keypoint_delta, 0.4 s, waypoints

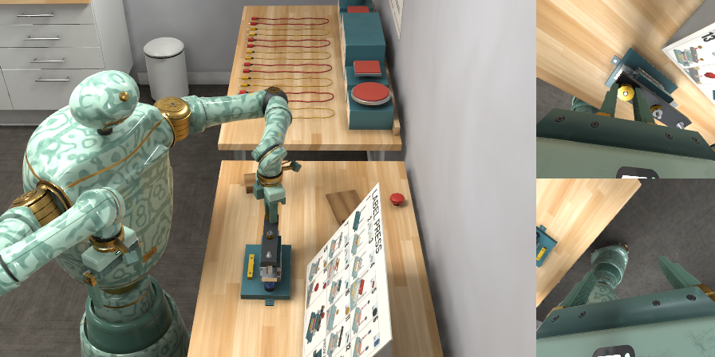R -345 1004 954, 0 100 0, -55 0 -84, 110. L -26 1190 1383, 0 100 -1, 35 0 -93, 26. Base. Camera 2147, -2 61 79, 100 3 0

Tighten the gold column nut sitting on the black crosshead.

R500500500 L501500500474500526524500477 B500500501
